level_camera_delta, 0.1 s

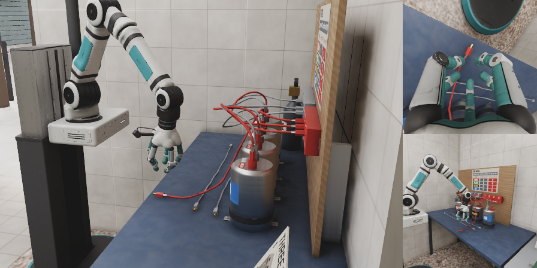R -131 502 1260, -12 98 16, 68 -3 73, 43, tips 0 -30 146, 28 -9 147, 17 24 146, -17 24 147, -28 -9 147. Base. Camera 635, 0 29 96, 100 0 0

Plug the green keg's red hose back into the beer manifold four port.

R520502510501528509501t500500500i501500500m500501500r499501500l499500500 B500500500
